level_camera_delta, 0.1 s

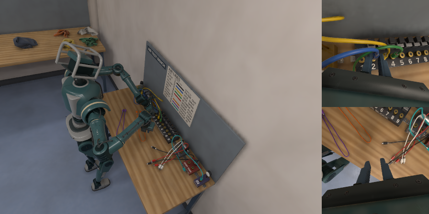R 33 1057 824, 8 96 28, 96 0 -27, 27. L 115 1239 1191, 68 72 14, 20 0 -98, 16. Base. Camera 1344, 9 70 71, 99 -13 0

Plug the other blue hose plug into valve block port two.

R499500500 L503515502500500500485 B500500500
